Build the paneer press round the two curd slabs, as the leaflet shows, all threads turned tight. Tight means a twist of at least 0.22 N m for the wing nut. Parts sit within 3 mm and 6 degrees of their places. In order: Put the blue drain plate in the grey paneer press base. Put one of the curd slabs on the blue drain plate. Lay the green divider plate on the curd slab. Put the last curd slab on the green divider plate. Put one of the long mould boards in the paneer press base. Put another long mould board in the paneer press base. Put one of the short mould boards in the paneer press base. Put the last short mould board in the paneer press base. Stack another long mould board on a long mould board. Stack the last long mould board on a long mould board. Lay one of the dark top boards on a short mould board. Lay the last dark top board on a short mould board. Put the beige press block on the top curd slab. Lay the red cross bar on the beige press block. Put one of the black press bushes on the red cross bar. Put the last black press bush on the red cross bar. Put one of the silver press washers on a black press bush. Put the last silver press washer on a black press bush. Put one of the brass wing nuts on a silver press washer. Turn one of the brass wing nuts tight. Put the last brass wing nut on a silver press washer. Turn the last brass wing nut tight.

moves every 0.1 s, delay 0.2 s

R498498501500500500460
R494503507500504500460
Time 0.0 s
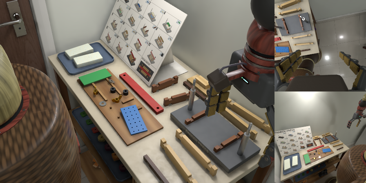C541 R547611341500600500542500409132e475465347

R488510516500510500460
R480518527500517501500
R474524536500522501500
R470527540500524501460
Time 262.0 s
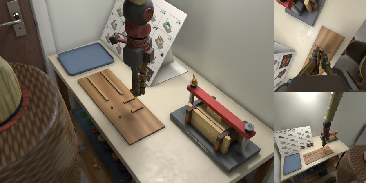C541 R503654426499600501465501406003e475486400

R547484472499466499500
R547484472500466499500
R546484472499466499500
R546484472499465499500
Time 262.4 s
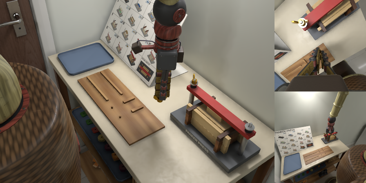C541 R523648414500600501512501401003e483484389

R546484472499466499500
R547485472500466499500
R547484472500466499500
R546485471500466499500
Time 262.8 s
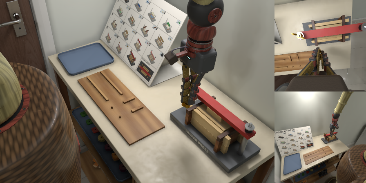C541 R544641401500600501562501422003e489484380

R546484472499466499500
R545485472499466499500
R542485474500469499500
R537487477500472499500
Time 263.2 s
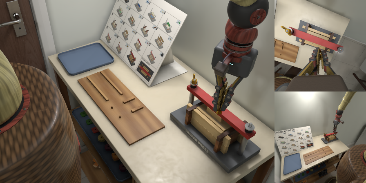C541 R563636389500600501591501459003e496486372

R528489483500479499500
R518493488499486499500
R508498494499493499500
R502502499500497499500
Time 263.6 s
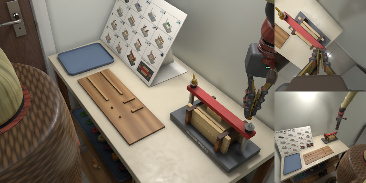C541 R573633383499600501599501484003e500488367

R499504501
R498504500
hold
hold
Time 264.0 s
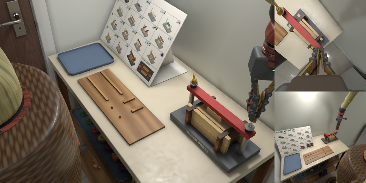C541 R574635382500600501599500486003e501489367

hold
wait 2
R498499501
hold
hold
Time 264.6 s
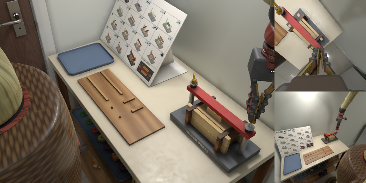C541 R574635382500600501599500486003e501489367

hold
R499500501
R499502501
R499504501
R499504500
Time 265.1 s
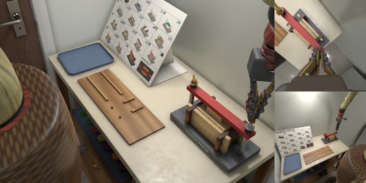C541 R574636383500600501599500486003e502490368

R499505500
R499505499
hold
hold
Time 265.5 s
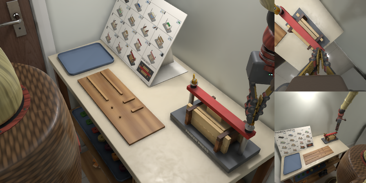C541 R574637383500600501599500486003e502491368

R499500499
R499496499
R499495499
hold
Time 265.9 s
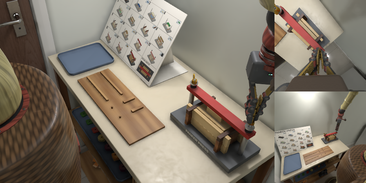C541 R574637383500600501599500486003e502491368

R498498500
R498500500
R499503500
R499504500
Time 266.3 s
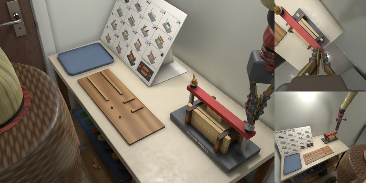C541 R574637383500600501599500486003e502491368

R499503500
hold
hold
R499500500
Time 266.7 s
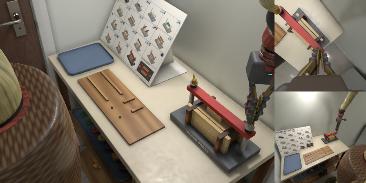C541 R574637383500600501599500486003e503491368

R499496499
R499495499
hold
R498498499
R498500500
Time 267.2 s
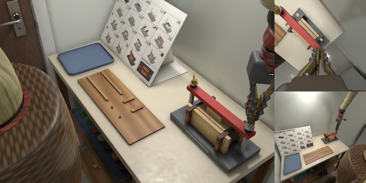C541 R574637383500600501599500486003e502491368

R498503500
R499504500
R499503500
hold
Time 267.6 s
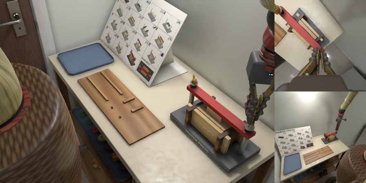C541 R574637383500600501599500486003e502491368

hold
R499500500
R499496500
R499495499
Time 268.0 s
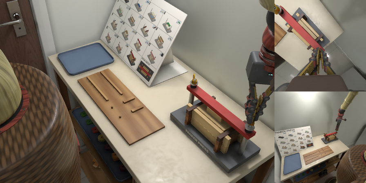C541 R574637383500600501599500486003e503491368

hold
R498498499
R498500500
R499503500
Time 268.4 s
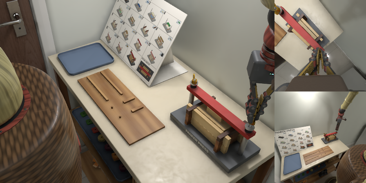C541 R574637383500600501599500486003e502491367

R499504500
R499503500
hold
hold
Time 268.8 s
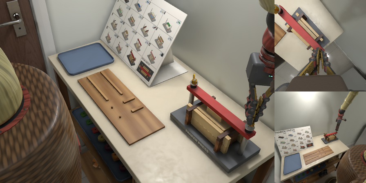C541 R574639383500600501599500486003e503492368

hold
R499499500
R499501500
R499502500
R499501500500503500500
R499500500500521500500
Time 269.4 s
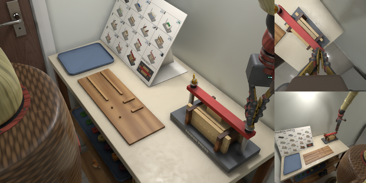C541 R574639383500600501599500486003e503492368

R500500500500540501500
R501500499501551501500
R500500499501554501500
R500500498500554500500
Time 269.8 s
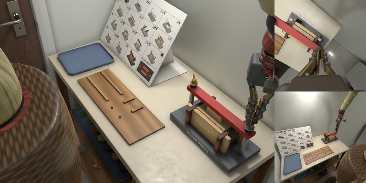C541 R575639382500600501587501452003e504493368

R499500498500553500500
R499499498500553501500
R498499498500554501500
R498499498500554501500
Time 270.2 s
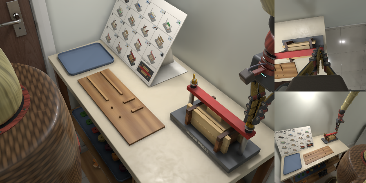C541 R576639382500600501530501405003e504493367

R497499498500554501500
R497499498501553501500
R496499499501553501500
R496498499500553501500
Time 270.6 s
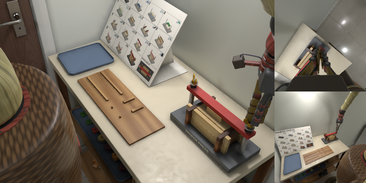C541 R576639380500600501447501415003e504493366

R496498500500553501500
R495498500501553501500
R495498501501553501500
R495498501501553501500
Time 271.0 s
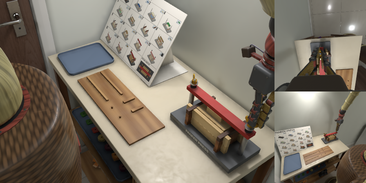C541 R575639380500600501406500465003e503492366

R495498502501553501500
R496498502501553500500
R496498503501553500500
R496498503501553501500
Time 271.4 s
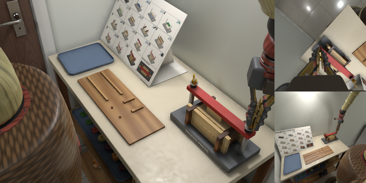C541 R574639379500600501408500539003e503492366

R497498503501549501540
R498498502500527500540
R499498501500502500540
R499498501500488500540
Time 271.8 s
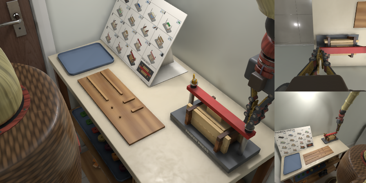C541 R573640380500600501456499590003e503492367

R499498500501481500540
R500500499501467500535
R500500499500453499500
R500500500500446499500
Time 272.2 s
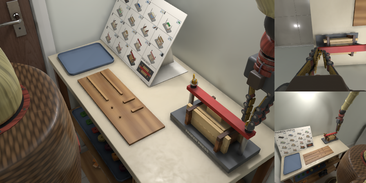C541 R573639381500600501433499574030e503492366

R500499500500444499500
R500499500500444499500
R499499500500444499500
R499499500500445500500
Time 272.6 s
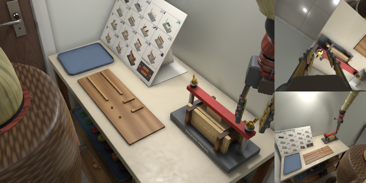C541 R573640380500600501401500515048e503492366

R499499500500445500500
R499500500500444499500
R499500501500444499500
R500499501500444499500
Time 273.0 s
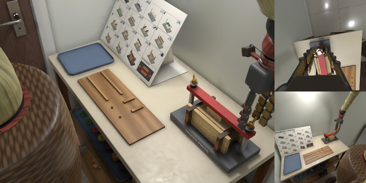C541 R573641381500600501426501432048e503493367

R500499501500445499500
R500500500500445499500
R499500500500444499500
R500500501500444499500
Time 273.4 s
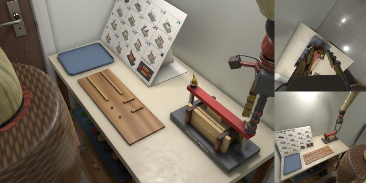C541 R574641381500600502487502401048e504493367

R500499501499445499500
R499500501499445499500
R499500500500444500500
R499499500500444500500
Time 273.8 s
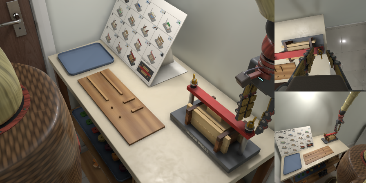C541 R574641381500600501561501421048e504494367

R499499500500445499500
R498499500500445499500
R498499500500444499500
R499498500500444499500
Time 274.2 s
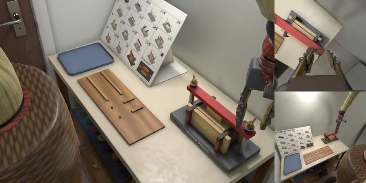C541 R574642381500600501600500499048e504494367

R498498500500444499500
R498498499500445499500
R498498499500445499500
R499498499500445499500
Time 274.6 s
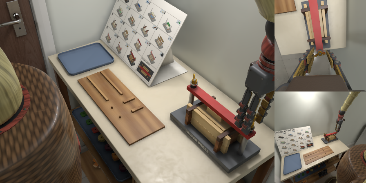C541 R574642382500600501577499564048e504494367

R499498500500448500462
R499498500500466500500
hold
R499499500500498499500
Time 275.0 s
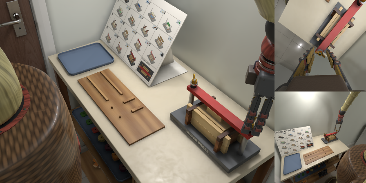C541 R574642381500600501511499599048e504494367

hold
R498498500
hold
hold
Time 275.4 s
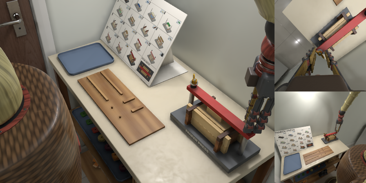C541 R573642381500600501509499600023e504494367

hold
hold
hold
hold
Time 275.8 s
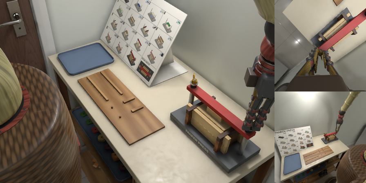C541 R574642381500600501509499600016e504494367

R501498501500523500500
R501498501500546500500
R501498501500558500500
R501498501500559501500
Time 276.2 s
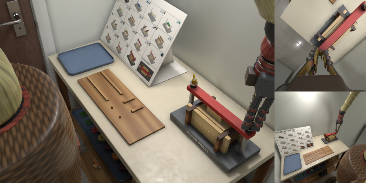C541 R574642381500600501538499592016e504494367

R501498500500559501500
R500498500500559500500
R500498500500559500500
R500498499500559501500
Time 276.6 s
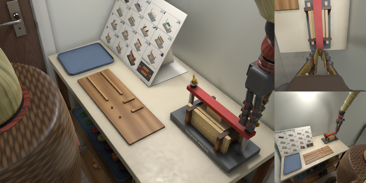C541 R574642382500600501597499524016e504494367

R499498499500558501500
R499498499500558501500
R498498499501558501500
R498498499501558501500
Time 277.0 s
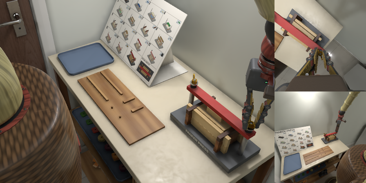C541 R574642382500600501583500445016e504494367

R498498499501558501500
R497498499500559501500
R497498499501559501500
R497498500501558501500
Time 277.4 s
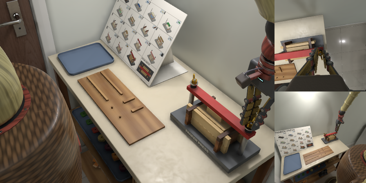C541 R575642381501600501525500403016e504494367

R497498500501558501500
R496498500501558501500
R496498501501558501500
R497498501501558501500
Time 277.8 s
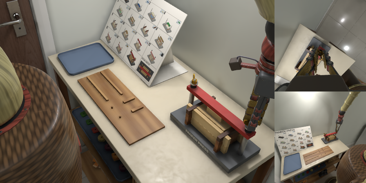C541 R575642381501600501446501416016e504494367

R497498502501558501500
R497498502501559501500
R497498502501559501500
R497498502501558501500
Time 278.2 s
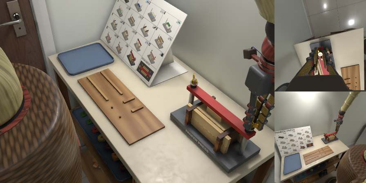C541 R574642380500600500401500483016e504494367

R498498503501558500500
R498498503501558500500
R499498503501558500500
R499498503501554500532
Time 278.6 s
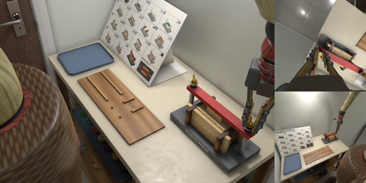C541 R574642381500600501428499569016e504494367

hold
R500498502500503500500
R500498502500487500500
R499498502501481499500
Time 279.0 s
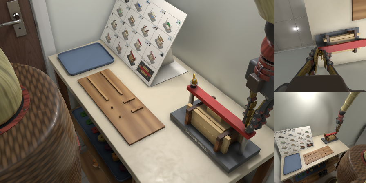C541 R574642381500600501454499589018e504494367

R498498500501468499500
R498498499500453499500
R499498499500445499500
R499498499500444500500
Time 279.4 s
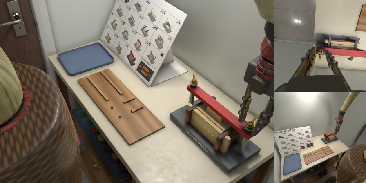C541 R574642381500600501416500554048e504494367

R500498499500445500500
R499499500500445499500
R499499500500444499500
R498498500500444499500
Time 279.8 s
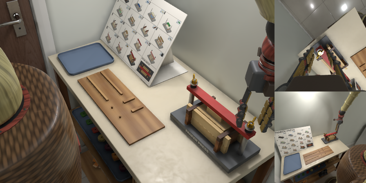C541 R574642381500600501403500477048e504494367

R499498500500445499500
R499498500500445499500
R499498500500444500500
R499498500500444500500
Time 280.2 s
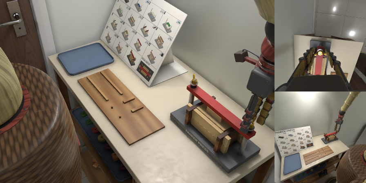C541 R574642381500600502448501415048e504494367

R499499500500445499500
R499499500500445499500
R499498500500444499500
R499498500500444499500
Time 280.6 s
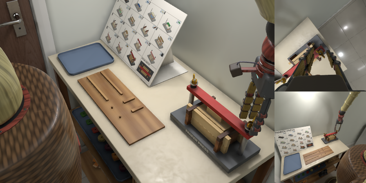C541 R574642381500600502515502401048e504495367

R499498500500444499500
R499498500500445499500
R499498500500445499500
R499498500500444499500
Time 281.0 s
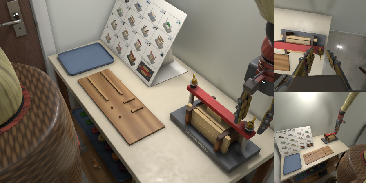C541 R574642381500600502581501442048e504495367

R499498500500444499500
R499498501500445499500
R499498500500445499500
R499498500500444499500
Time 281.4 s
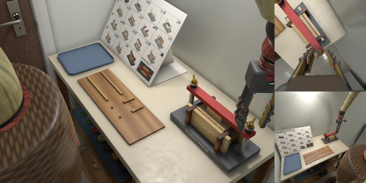C541 R574642381500600502599500517048e504495367

R498498500500444499500
R498499500500445499500
R499498500500445499500
R499498499500448499500
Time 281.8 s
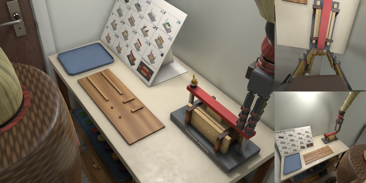C541 R574642382500600501548499588048e504495367

R499498499500466499500
hold
R499498500500498500500
R498498500500500500462
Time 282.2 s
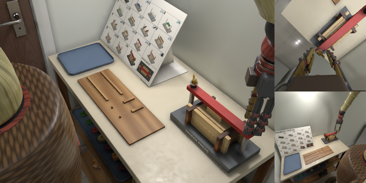C541 R574642381500600501510499599048e504495367

Re508502502
hold
hold
R499499500
hold
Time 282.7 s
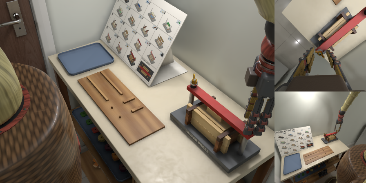C541 R574642381500600501510499599045e504494367

hold
hold
hold
hold
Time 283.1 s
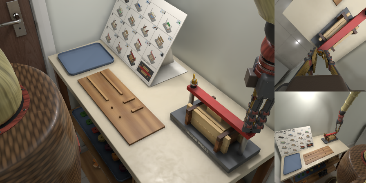C541 R574642381500600501510499599017e504494367

hold
R500498501500500500494
hold
hold
